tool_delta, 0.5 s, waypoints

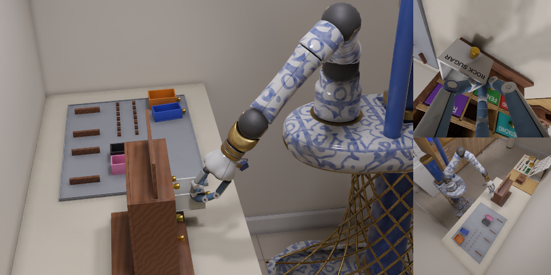R -51 953 1343, -58 82 -4, 13 5 -99, 0, tips 0 -10 146, 4 4 145, -6 4 145. Base. Camera 1871, -1 50 86, 100 3 0

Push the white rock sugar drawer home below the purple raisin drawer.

R474501518500500500506t500511494i487492491m512493492 B500500500
